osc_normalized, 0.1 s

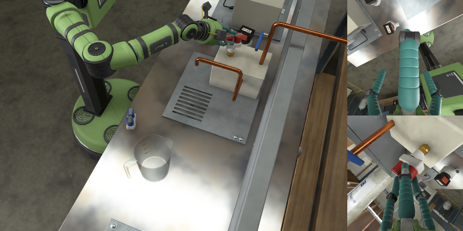R 625 -29 1114, 53 64 -56, -37 -42 -83, 31. L 439 95 1278, 0 0 -100, 0 -100 0, 102. Camera 751 -907 1958, -19 50 -85, 93 37 1

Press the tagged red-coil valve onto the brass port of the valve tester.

[0.000, 0.000, 0.037, 0.000, 0.000, 0.000, 1.00, 0.000, 0.000, 0.000, 0.000, 0.000, 0.000, -1.00]
